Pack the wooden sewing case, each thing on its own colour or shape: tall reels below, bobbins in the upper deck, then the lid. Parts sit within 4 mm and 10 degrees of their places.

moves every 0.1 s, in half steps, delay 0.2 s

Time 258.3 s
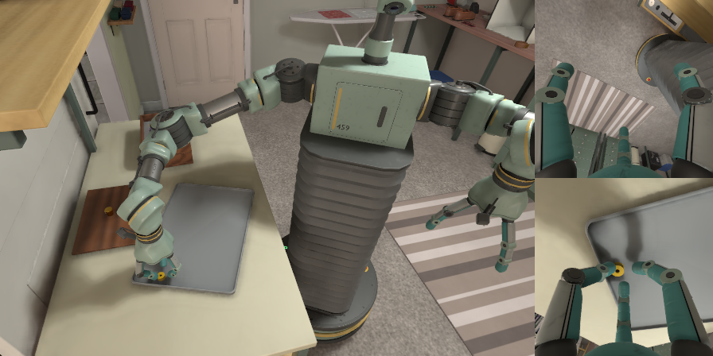C542 R436683365500600500576500565029t500478646i519511647m481511647e438619435 L613630356500600500404500529142t500582647i571459647m429459647e681585366

hold
hold
hold
Rt500504500i496498500m503498500
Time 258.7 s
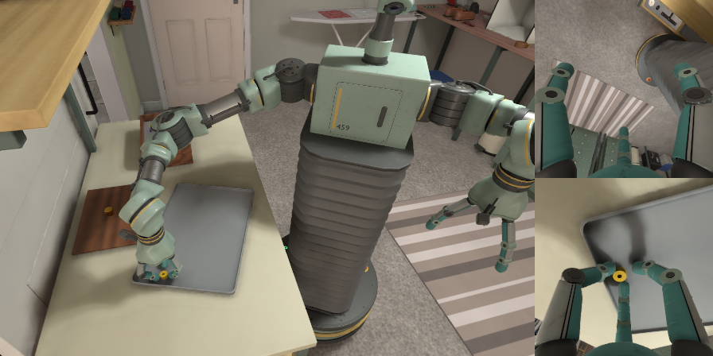C542 R436685365500600500576500566029t500478646i519511647m481511647e438620435 L613630356500600500404500529142t500582647i571459647m429459647e681585366

Rt500505500i495497500m504497500
Rt500505500i495497500
Rt500505500i495497500m504497500
Rt500499500i495497500m500500499
Ri495497500
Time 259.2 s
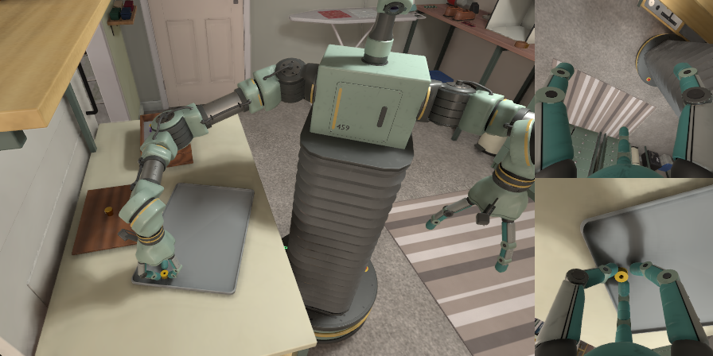C542 R436685365500600500576500566021t500482647i515509647m483510647e438620435 L613630356500600500404500529142t500582647i571459647m429459647e681585366

Ri495497499m500500499
Ri494497499
Rt500503499i496498498m502499499
Rt500507497i493496495m507496497
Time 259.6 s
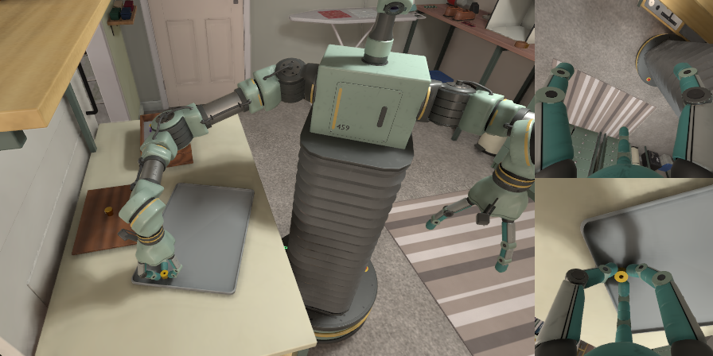C542 R436685365500600500576500566018t500481647i511506647m483510646e438620435 L613630356500600500404500529142t500582647i571459647m429459647e681585366

R502496502t500509497i491495494m510494496
R502484502
R499468504t500507497m509495496
R499442510498502500500i492495495m509494495
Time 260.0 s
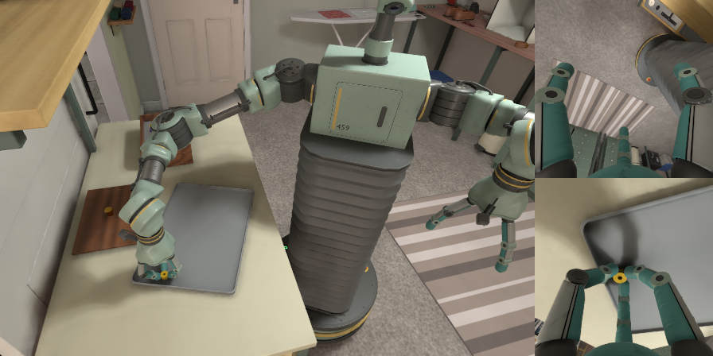C542 R436685365500600500575500566014t500482646i508505646m484509646e438620435 L613630356500600500404500529142t500582647i571459647m429459647e681585366

R495426522500504500500
R490420541500508500500
R484424562500512500500
R476438590500518500500
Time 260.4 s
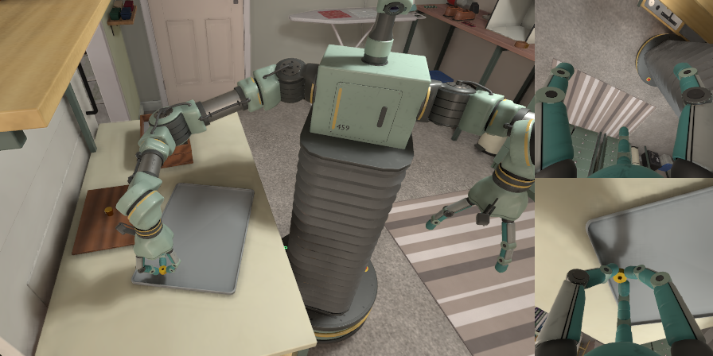C542 R436678366500600500576500565014t500482646i508505646m484509646e436616437 L613630356500600500404500529142t500582647i571459647m429459647e681585366

R469450613500522500500
R464466630500528500500
R461476640500532500500
R460484644500534498500
